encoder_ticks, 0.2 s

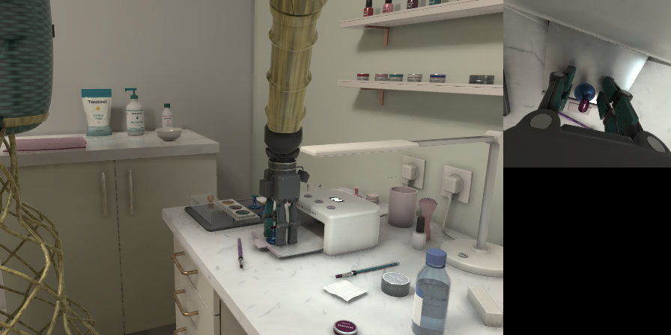R joints 100 45 33 107 81 40 66, 627 -321 32, 0 0 -100, -6 -100 0, 49. Torso joints 798. Camera 127 -1118 394, 46 86 -22, 88 -47 1
3186,2560,2424,3262,2970,2508,2796,49,798

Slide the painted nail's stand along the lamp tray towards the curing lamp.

3187,2560,2424,3263,2971,2508,2795,34,798
